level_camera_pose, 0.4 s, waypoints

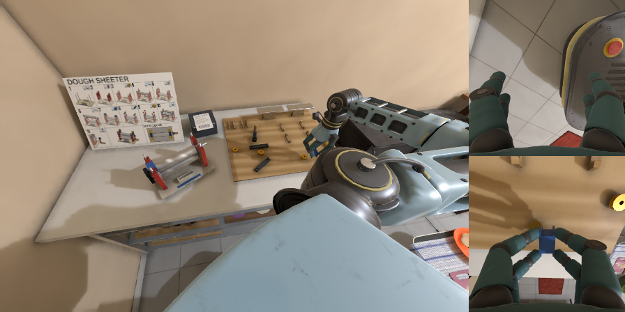R 326 485 416, 0 100 0, 98 0 21, 18, tips 19 -17 131, 19 18 131, -19 17 131, -19 -17 131. L -238 980 -249, 0 100 0, 72 0 70, 112, tips 19 66 131, 19 -66 131, -19 -66 131, -19 66 131. Base. Head -44 52. Camera 1354, 0 78 62, 100 0 0
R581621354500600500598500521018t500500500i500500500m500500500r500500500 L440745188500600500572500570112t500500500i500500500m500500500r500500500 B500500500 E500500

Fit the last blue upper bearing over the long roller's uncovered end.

R542607353500600500594500535003t500509497i500486495m500488496r500512496
